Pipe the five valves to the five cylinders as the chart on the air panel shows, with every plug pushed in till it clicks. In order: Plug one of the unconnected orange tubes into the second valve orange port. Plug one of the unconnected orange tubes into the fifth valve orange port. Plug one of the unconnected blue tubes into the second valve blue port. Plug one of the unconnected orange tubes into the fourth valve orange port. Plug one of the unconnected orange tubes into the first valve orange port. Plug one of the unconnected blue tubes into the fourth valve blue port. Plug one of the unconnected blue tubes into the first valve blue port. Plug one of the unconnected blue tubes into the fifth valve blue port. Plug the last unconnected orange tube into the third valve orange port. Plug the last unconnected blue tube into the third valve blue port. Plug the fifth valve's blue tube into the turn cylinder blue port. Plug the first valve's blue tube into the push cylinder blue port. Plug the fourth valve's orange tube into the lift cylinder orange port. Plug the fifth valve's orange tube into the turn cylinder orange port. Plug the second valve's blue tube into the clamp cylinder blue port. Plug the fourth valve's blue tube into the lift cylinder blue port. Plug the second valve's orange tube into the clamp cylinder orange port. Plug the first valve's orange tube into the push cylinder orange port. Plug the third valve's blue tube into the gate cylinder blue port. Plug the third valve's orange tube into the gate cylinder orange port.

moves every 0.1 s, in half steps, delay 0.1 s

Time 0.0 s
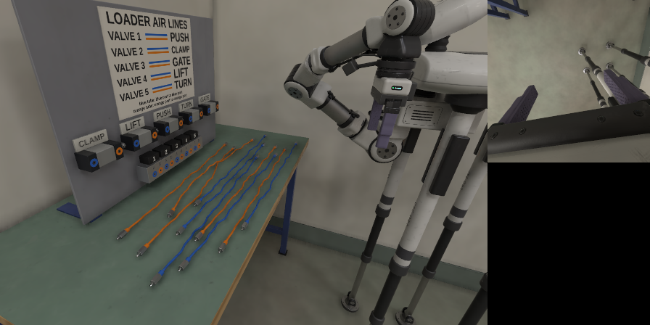C526 R577547386499600499527501596110e547529461

hold
B501502499
B502506498
B505513496
B507519494
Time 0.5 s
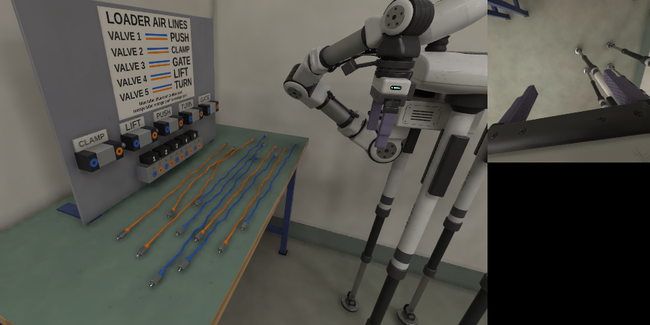C526 R575547385499600499528501596110e546529460

B510525491
B512530490
B514535488
B515538487
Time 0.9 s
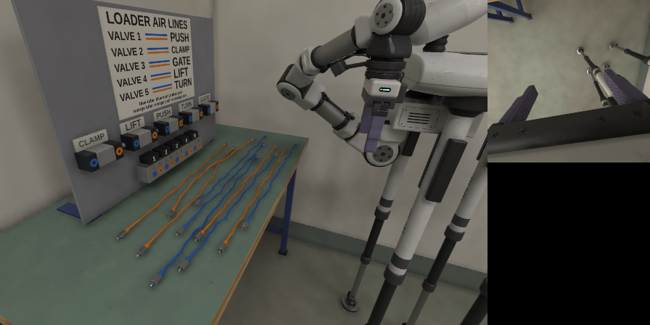C526 R565547377499600499531501595110e538529453

B516540486
B516542486
B517542486
B516542486
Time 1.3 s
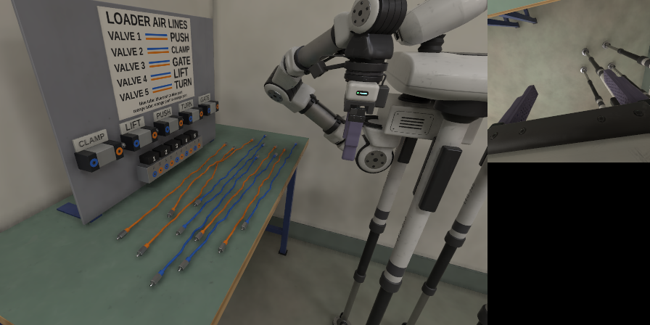C526 R551547367499600499534501594110e527529444

B516540487
B515537487
B514534488
B511530490
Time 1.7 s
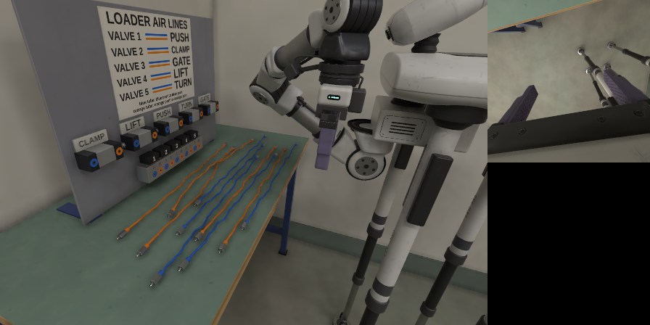C526 R538547358499600500538501592110e517529436

B509524492
B507518494
B505513495
hold
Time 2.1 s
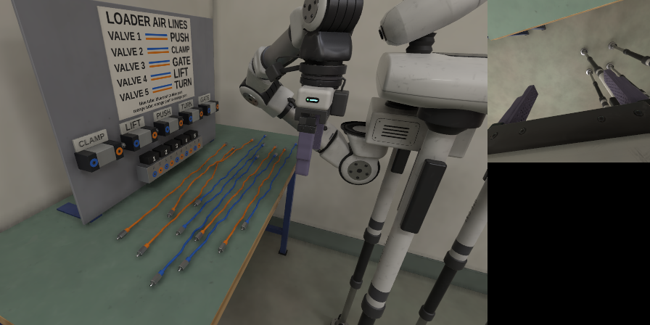C526 R531547354499600500540501592110e511529432

hold
hold
hold
hold
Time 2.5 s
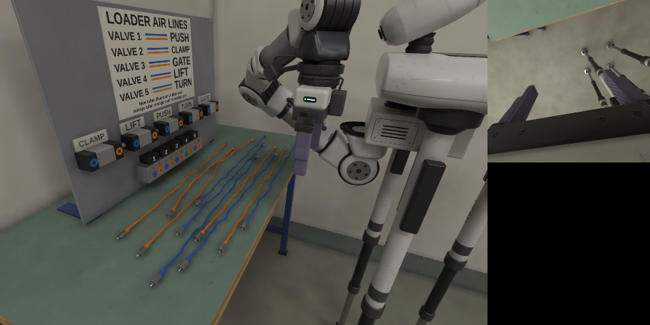C526 R531547354499600499540501592110e511529432

hold
hold
E500503
E499517
E497533
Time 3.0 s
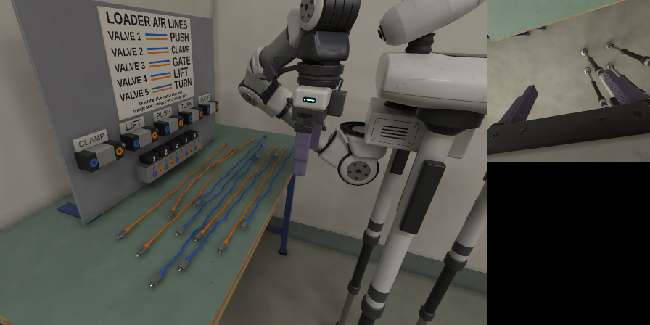C526 R531547354499600500540501592110e511529432

E496540
hold
hold
hold
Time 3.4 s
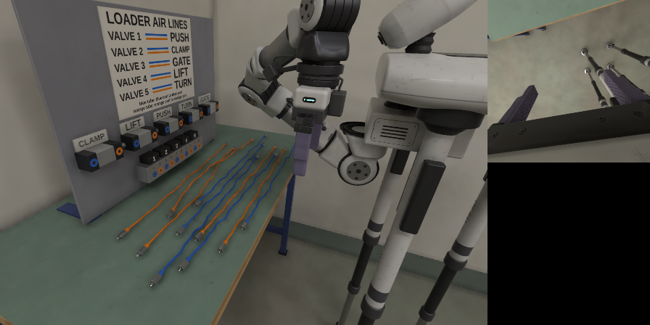C526 R531547354499600500540501592110e511529432

hold
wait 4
R502502499499502498500
R504504498498504496500
R507506497495506493500e502500510
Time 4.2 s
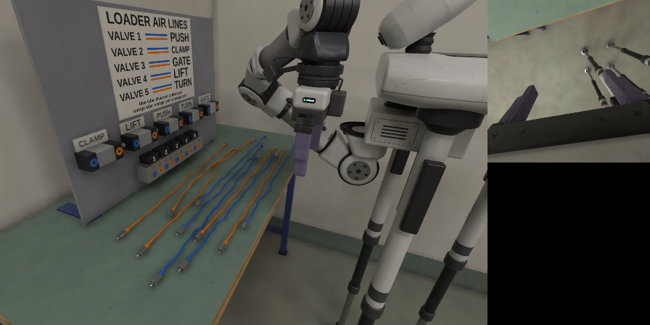C526 R531547354500600499541501591110e511529432

R512508493493510488500e503502516
R518508490490514482500e502504519
R521510489489518479500e501506523
R524510485487522475500e504506529
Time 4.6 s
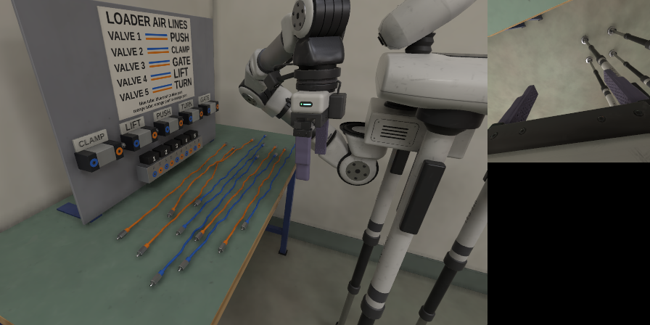C526 R534549352511599492550502587110e512530436

R530508483487526469500e504508533
R532504479484530463500e505508537
R531498476483536460500e507510543
R530490474482542453500e510512548
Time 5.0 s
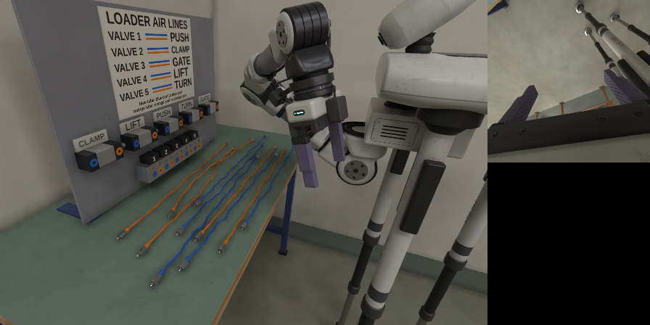C526 R541550347532592476567496574110e513531444

R527480471482546449500e511514552
R521470467484550442500e515514555
R509460466484556437500e518514557
R494452466483560431500e522516560
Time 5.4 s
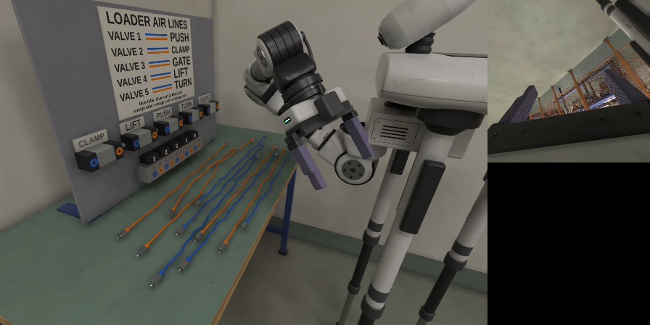C526 R545544341551570450584472547110e516534455

R477442466483564427500e527516562
R456436469486568421500e531518563
R433434477485570415500e534518564
R408436488483570411500e539518564
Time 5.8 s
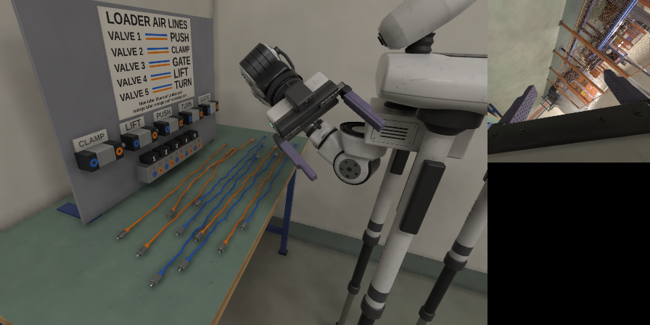C526 R537531334548532419570430514110e523537468

R383442502483572409500
R363454520483574405500
R345470541479574402500
R334492565478576403500
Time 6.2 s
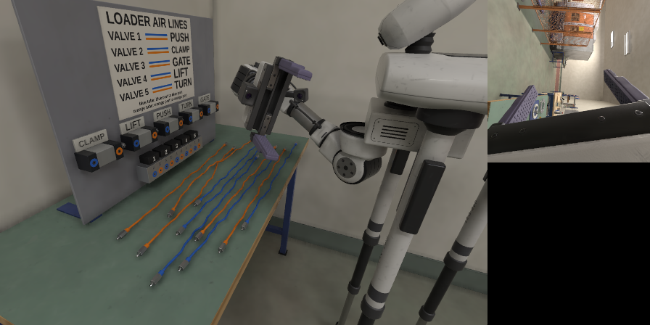C526 R509521338509498400512401503110e532541480

R330516591475576402500
R335540613473576403500
R347564634470578406500
R366588654469578409500e567516545
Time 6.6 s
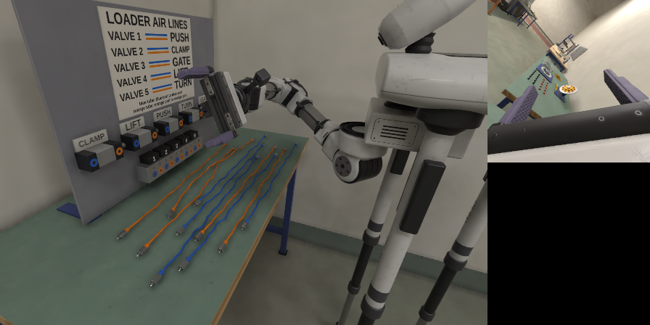C526 R475529361450493414453418533110e545544491

R393608666469578413500e565518539
R420620674471578417500e565514535
R448618677471578423500
R475612674472576431500
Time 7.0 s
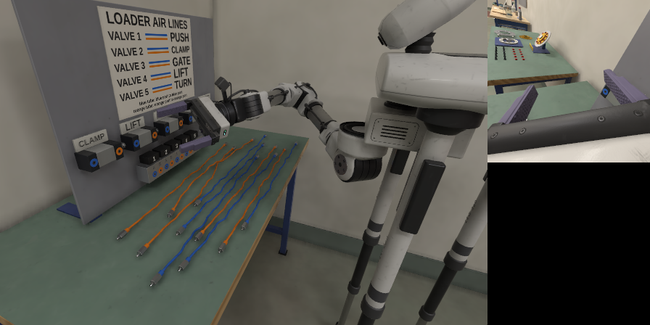C526 R457552397414520452448465578110e559548499

R501606668476572439500e557508517
R515588657481568445500e550508515
R525566644485562450500e542506510
R538552628489556455500e535502506
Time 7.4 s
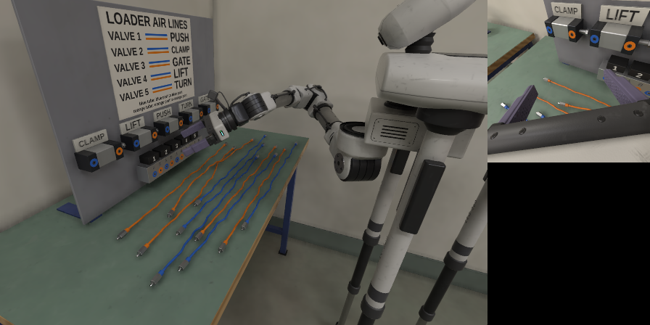C526 R459571431414551490485494599110e570550502

R548544610491550458500e531502506
R556540594492542462500e530500504
R558534579494538466500e528500503
R556528565495532467500e523500503
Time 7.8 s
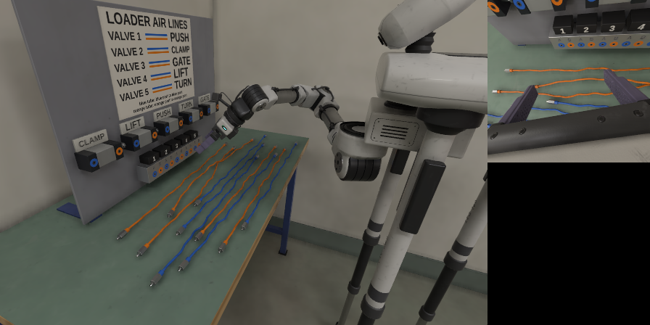C526 R471580452432573511518501598110e578551504

R553522551494526472500e520500502
R548516540494522476500e518500501
R540512533497518482500e513500499
R532508523498512486500e508500499
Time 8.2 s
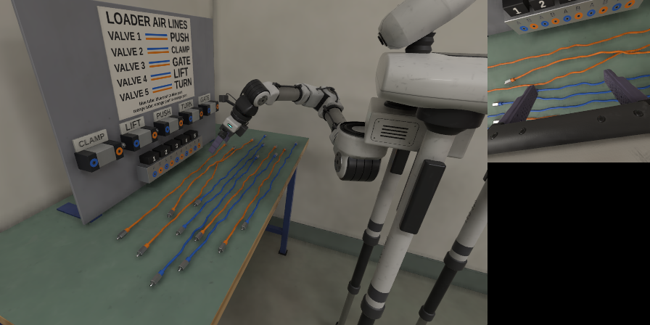C526 R482585461449584518534501594110e582552504

R522504515498508490500e506500499
R512502508499504494500e502498499
hold
hold
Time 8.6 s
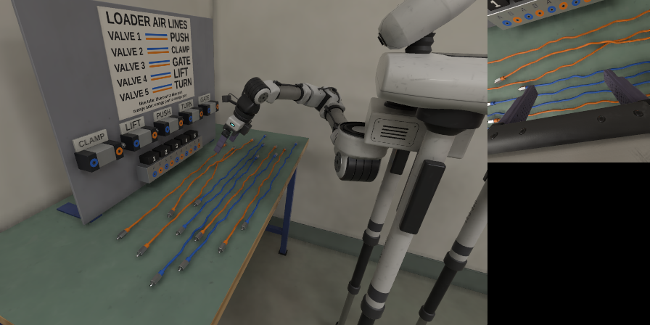C526 R485585463454587519538500592110e583552504

R498500496500500500460
R494500492500490500460
R487500484500480500460
R477500473498470501460
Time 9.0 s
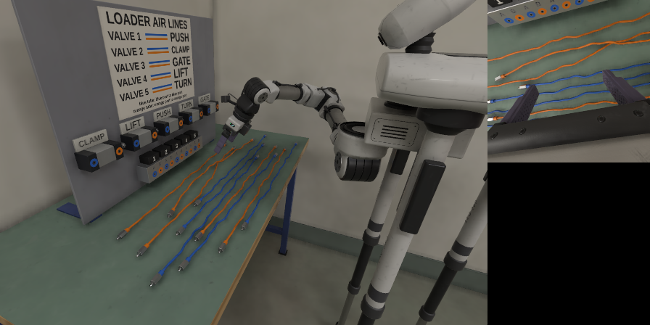C526 R483585461453587516532500595092e582553505

R472502464498464501460
R466502456500462500460
R464504452500462500460e458514499
R463504450500462500469
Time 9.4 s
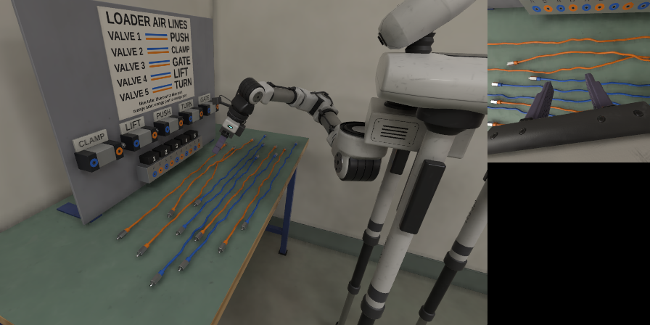C526 R477586453450587503505500600039e574558505

R463504450500462500500
R461504451498462501500
R461506451498462501500
R464508452500462500500e450518491
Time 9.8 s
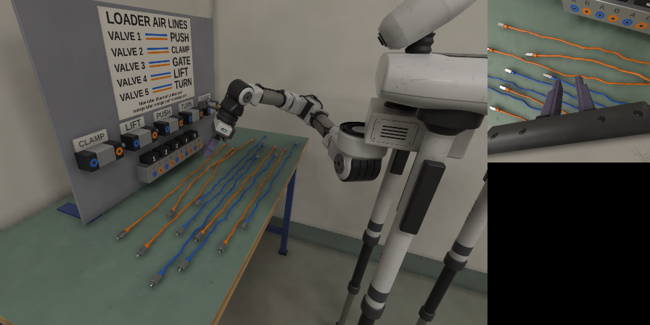C526 R468587443452587488477500597022e563562504

R466510452500462500500e451514488
R466510452501462502500e451518487
R464512452499462503500e447524484
R467514453498462501500e446526482
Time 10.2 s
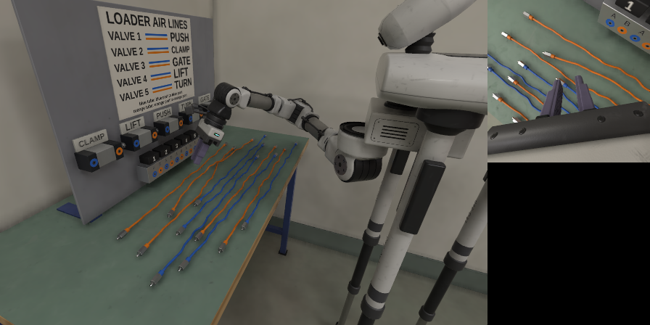C526 R461589432456587476451500587022e552566501

R468516455500462500500e448526481
R468520455500462500500e449522478
R469524454500462500500
R470526456500462500500
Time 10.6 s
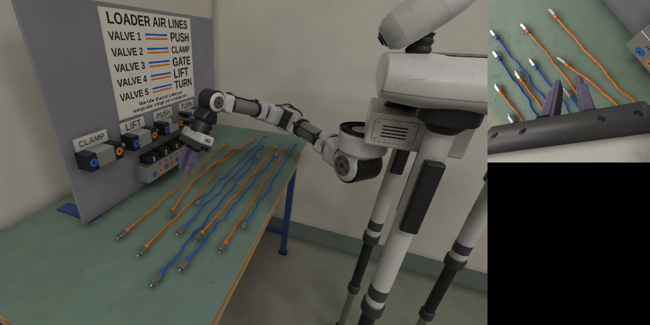C526 R454593423465587464429500570022e541571497

R472530460498462501500
R475534463498462501500
R479540466500462500500
R484540472500462500500e466522476
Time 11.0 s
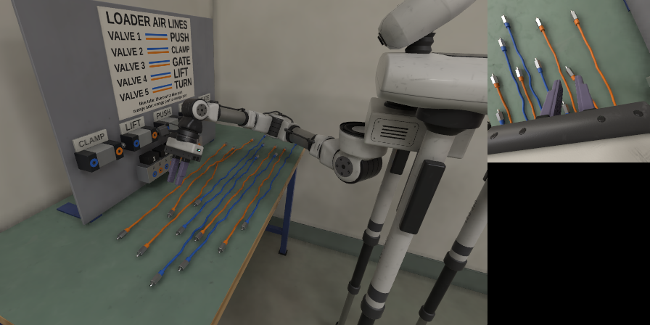C526 R448600415477587456412501547022e531578491

R489538479500462500500
R494530487501468502500
R496524491500474500500
R498512496500486500500
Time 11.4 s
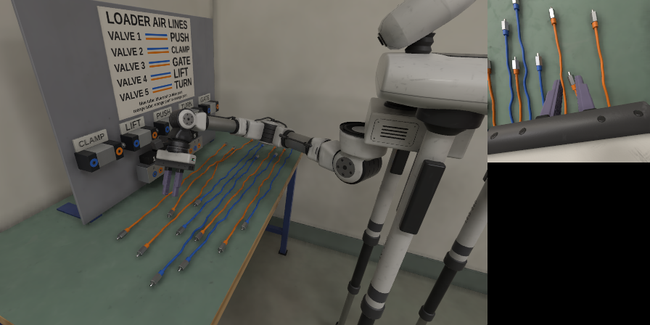C526 R447607412488587452403500525022e526582486

hold
hold
hold
R497516499500498500500
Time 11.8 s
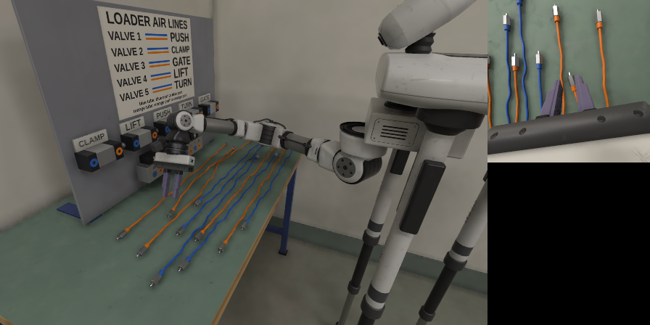C526 R447607412489587451403500523022e526582486

R495532498
R497546497500496500500
R497548499500494500500e502522499
R499546498500494500500e502518499
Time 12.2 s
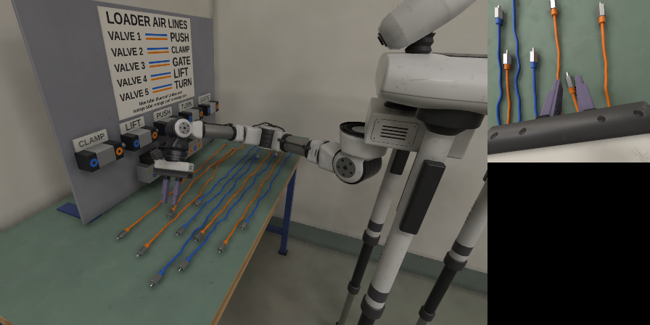C526 R446616411490587451402500520022e526587485

R500542500500496500500
R500532500500496500500
R500524500
R500512500
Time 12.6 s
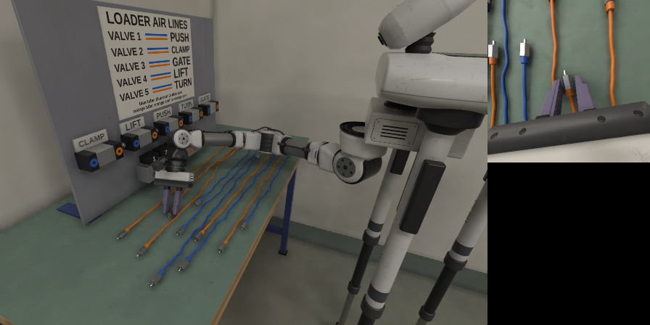C526 R446622411492586451401500517022e526590485

hold
hold
R500512500502500499478
hold
hold
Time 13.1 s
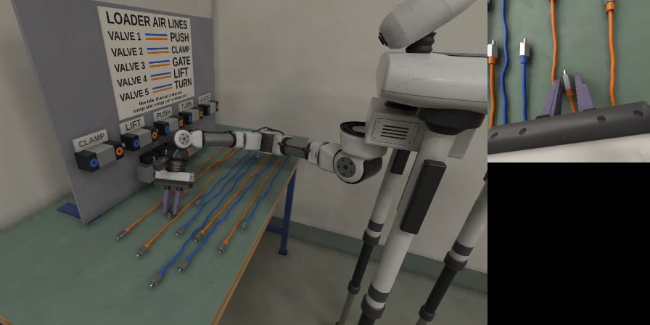C526 R446622411491586451401499517022e526590485

hold
hold
R502512499501498497500
R502506499
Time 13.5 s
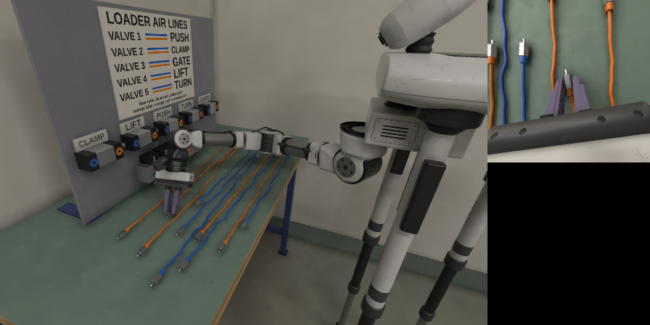C526 R445622411491586451401499517015e526591485

R502492499501500497500
R501480502501506497500
R499468507500514500500
R498464512500524500500e513478514
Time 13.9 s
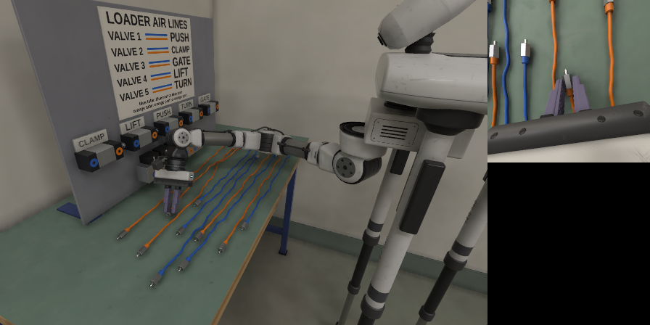C526 R446619412491587451402500519015e526589486

R497462514500532500500e519470520
R498462520500536500500
R498462525500536500500
R497466529500536500500
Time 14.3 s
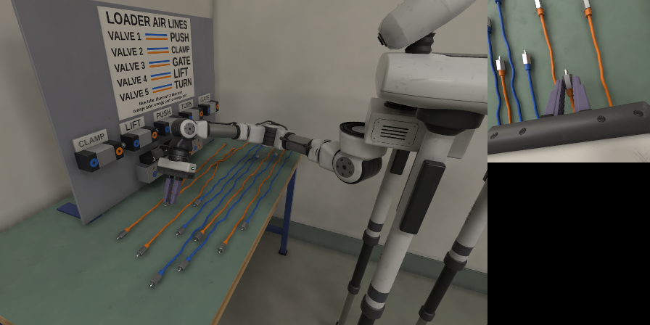C526 R445611415479587455409500542015e531583490

R499470533500536500500
R501474537500536500500e529476522
R501476539500536500500e531474521
R502480540500538500500e533474521
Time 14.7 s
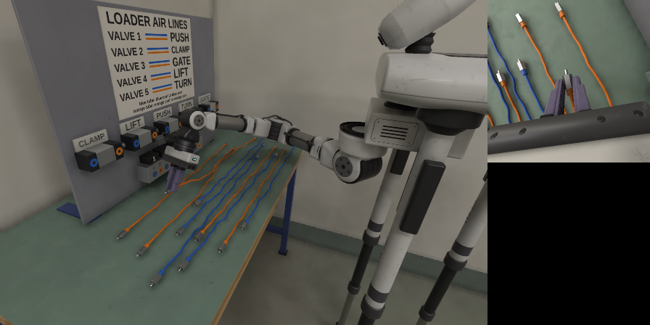C526 R445605422468587461423500564015e536578494

R503482542500538500500
R504486544502536499500
R503486547502536499500
R505490546500536500500
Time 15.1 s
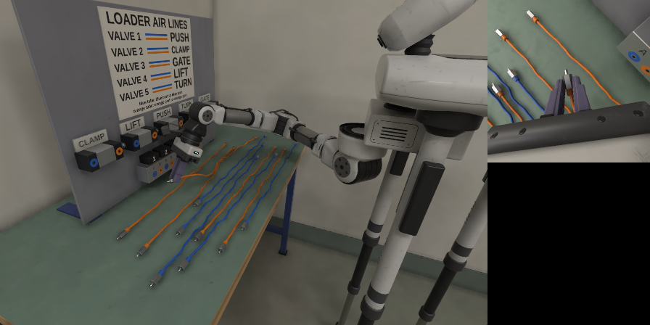C526 R446601431459587472443500582015e542574497

R505492546500536500500
R505494548500538500500e527480512
R504494549502538499500e524474509
R503494547502536499500e521480508
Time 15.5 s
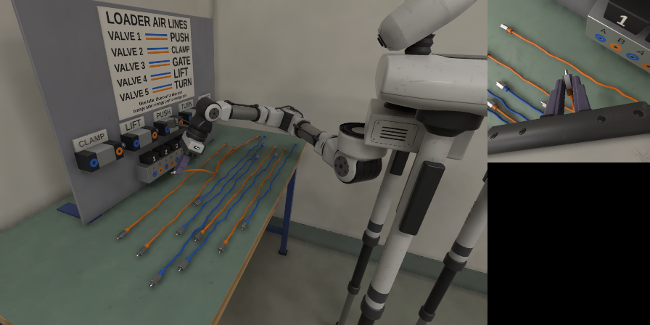C526 R447600441453587483468501595015e548570500

R503496547500536500500e518482505
R504496549500536500500e518484505
R504498549502536499500e515484504
R501500548502538499500e509480500
